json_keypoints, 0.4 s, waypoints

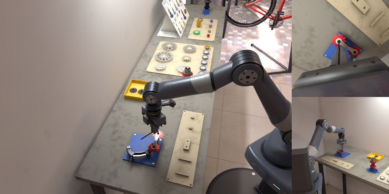R 497 -342 100, -1 0 -100, -11 99 0, 3. Base. Camera 838 255 929, -34 -66 -67, -87 49 -4
{"arm": {"points": [498.8, -341.9, 220.3, 498.6, -353.1, 100.3, 496.1, -330.5, 100.3]}, "base": [0.0, 0.0, 0.000]}

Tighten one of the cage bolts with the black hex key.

{"arm": {"points": [497.4, -348.0, 218.8, 494.3, -358.5, 98.8, 498.4, -338.5, 98.7]}, "base": [-0.1, -0.2, 0.000]}
